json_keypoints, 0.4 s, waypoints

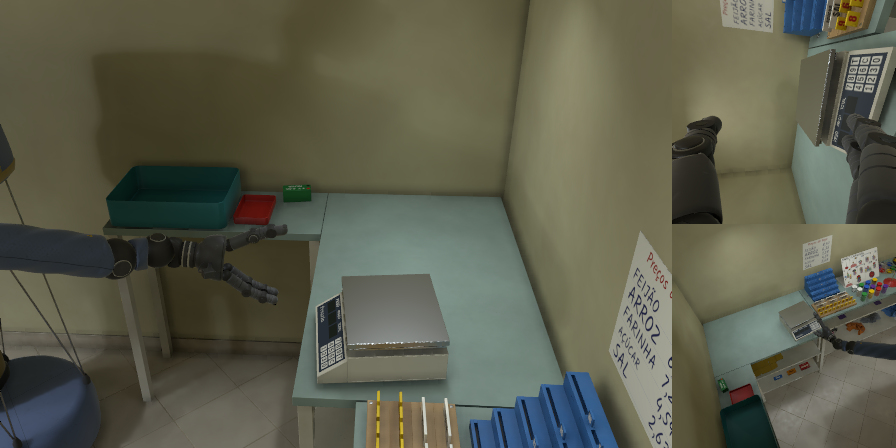R 1058 -371 256, 98 11 -17, -17 -2 -99, 152, tips 0 -92 177, 15 90 178, -15 90 178. Base. Camera 1292 -1579 1048, -7 87 -49, 100 7 -1
{"arm": {"points": [940.7, -384.1, 276.5, 1072.9, -369.7, 340.8, 1043.5, -372.3, 171.1], "thumb": [0.0, -91.9, 176.7], "index": [15.2, 90.2, 178.2], "middle": [-15.2, 90.2, 178.2]}, "base": [0.0, 0.0, 0.000]}

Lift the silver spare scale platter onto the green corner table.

{"arm": {"points": [967.0, -380.8, 234.9, 1096.7, -367.4, 294.1, 1073.4, -369.5, 139.8], "thumb": [0.0, -79.5, 176.8], "index": [15.2, 77.7, 178.3], "middle": [-15.2, 77.7, 178.3]}, "base": [0.1, 0.0, 0.001]}
